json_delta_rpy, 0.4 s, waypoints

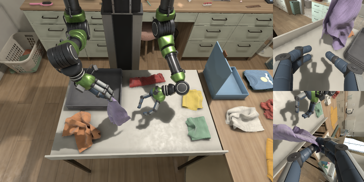R 486 -47 308, 29 77 -56, 20 53 83, 0, tips 0 -4 146, 12 2 146, -12 4 148. L 447 109 110, 54 -71 -45, -79 -62 1, 33, tips 0 25 145, 12 -24 146, -12 -24 146. Base. Camera 828 35 868, -55 5 -83, 4 100 3

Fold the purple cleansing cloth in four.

{"right": {"rotation": {"roll": 0.0, "pitch": 0.0, "yaw": 0.1}, "thumb": {"thumb_x": 0.0, "thumb_y": 17.4, "thumb_z": -9.5}, "index": {"index_x": 0.0, "index_y": -11.7, "index_z": -5.8}, "middle": {"middle_x": 0.0, "middle_y": -14.4, "middle_z": -7.2}}, "left": {"position": {"x": 7.0, "y": -12.1, "z": -0.5}, "rotation": {"roll": -0.1, "pitch": -0.7, "yaw": -1.6}, "grip": 0.19, "thumb": {"thumb_x": 0.0, "thumb_y": -7.3, "thumb_z": -2.0}, "index": {"index_x": 0.0, "index_y": 5.5, "index_z": -1.0}, "middle": {"middle_x": 0.0, "middle_y": 5.3, "middle_z": -1.0}}, "base": {"forward": 0.0, "left": -0.2, "turn_left": 0.0}}
